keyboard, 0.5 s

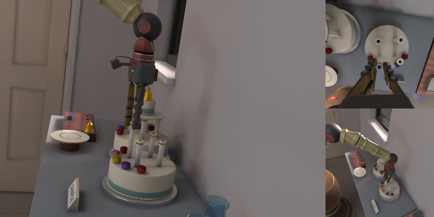R -40 305 1106, 0 100 0, 40 0 -92, 19. Base. Camera 509, 3 22 97, 99 -15 0

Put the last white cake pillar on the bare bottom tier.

> a1 f31 w1 x8
